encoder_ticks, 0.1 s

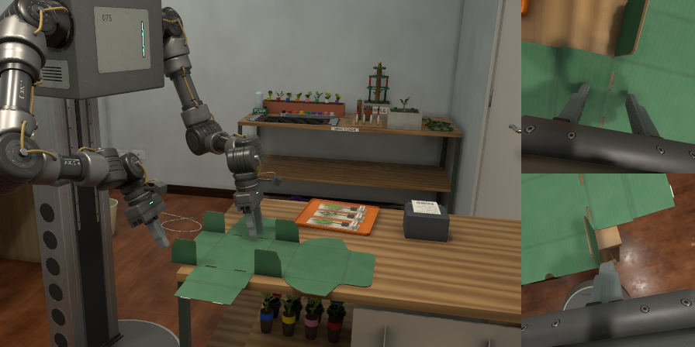R joints 32 39 -90 119 -16 -74 97, 363 -161 821, 47 9 -88, 18 -98 0, 0. L joints 19 3 -25 81 -53 -86 88, 493 105 791, 20 4 -98, 18 -98 0, 56. Torso joints 866. Base. Camera 1110 -1116 1350, -43 86 -28, 89 45 2
2415,2491,1028,3401,1860,1201,3152,0,2260,2080,1762,2974,1440,1073,3052,56,866,0,0,2048

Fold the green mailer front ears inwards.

2562,2451,719,3407,2152,1184,3114,0,2273,2076,1765,2921,1442,1095,3043,96,865,0,0,2048
